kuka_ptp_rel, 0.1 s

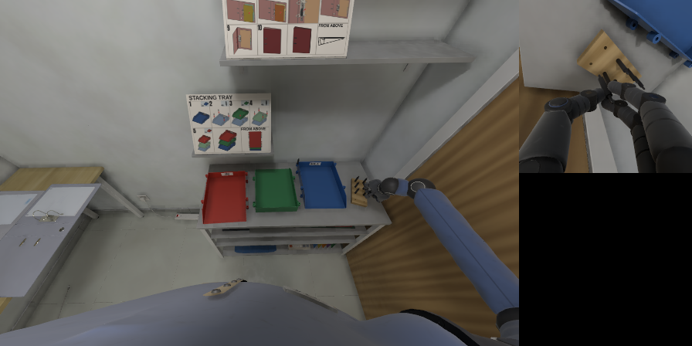R joints 12 49 -17 97 -52 -55 48, 769 -556 126, 47 -20 -86, 79 52 31, 0, tips 0 -12 176, 15 13 178, -15 3 175. Torso joints 930. Base. Camera 130 1 980, 62 10 -78, 15 -99 -1

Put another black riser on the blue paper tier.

PTP_REL {A1 1.55, A2 -0.82, A3 -0.47, A4 -0.33, A5 -0.37, A6 0.69, A7 -1.17}
